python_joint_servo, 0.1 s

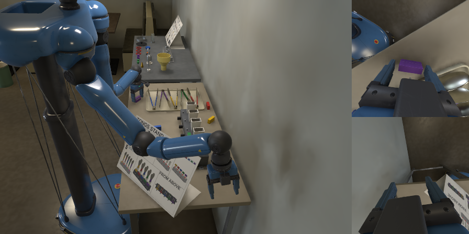R joints 33 43 79 0 -109 57, 591 -549 256, 18 -12 -98, -98 -1 -17, 79. L joints 59 -4 106 0 -103 82, 253 498 27, 0 0 -100, 64 77 0, 79. Torso joints 717. Base. Camera 328 -1095 992, 11 81 -58, 99 -11 4
right.servo_j([0.576, 0.745, 1.377, -0.008, -1.906, 0.990])
right.gripper.move(0.079)
left.servo_j([1.022, -0.063, 1.857, 0.001, -1.797, 1.427])
left.gripper.move(0.079)
torso.move(0.717)
base.move(0.000, 0.000, 0.000)

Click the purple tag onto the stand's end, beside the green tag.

left.servo_j([1.022, -0.065, 1.846, 0.001, -1.782, 1.427])
